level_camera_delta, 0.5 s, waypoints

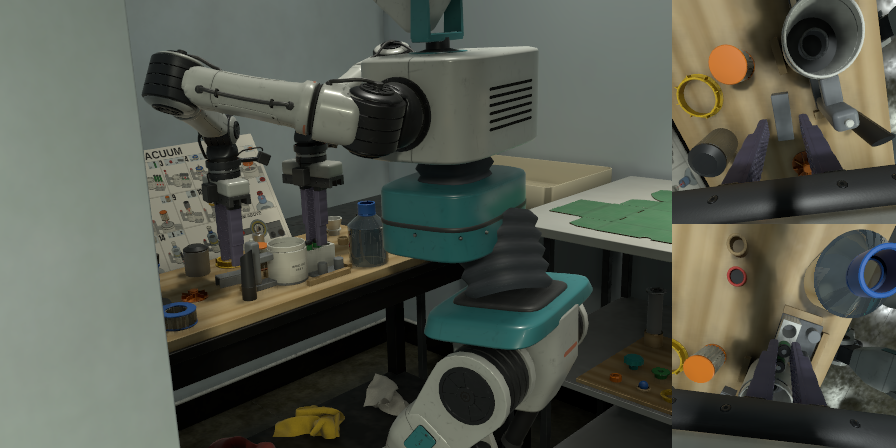R -64 422 1492, 0 100 0, 78 0 -63, 17. L -236 434 1433, 0 100 0, 53 0 -85, 42. Base. Camera 512, -1 25 97, 100 6 0

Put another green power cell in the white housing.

R500502500501500500520 L500500500 B500500500
